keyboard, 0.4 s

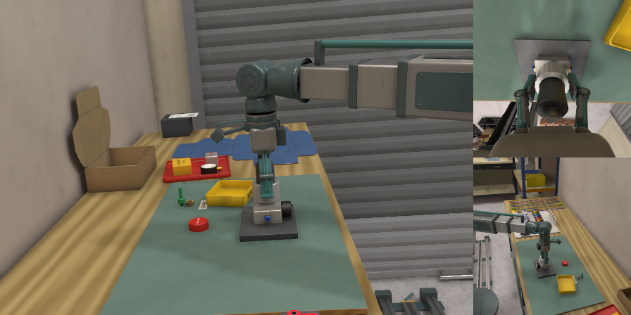R 34 350 1033, 0 100 0, -1 0 100, 56. Camera 447, -2 26 96, 100 8 0

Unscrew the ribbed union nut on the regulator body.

> q29 x10
